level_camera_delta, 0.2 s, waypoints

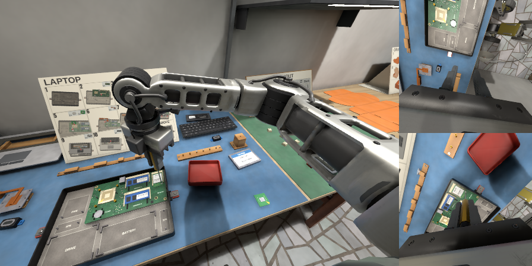R -119 311 256, 0 100 0, 88 0 -48, 16. L -350 230 67, 0 100 0, 30 0 -95, 37. Base. Head -17 39. Camera 425, 0 63 78, 100 0 0

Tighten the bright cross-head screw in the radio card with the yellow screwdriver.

R500499500500535499484 L500500500500500500500 B500500500
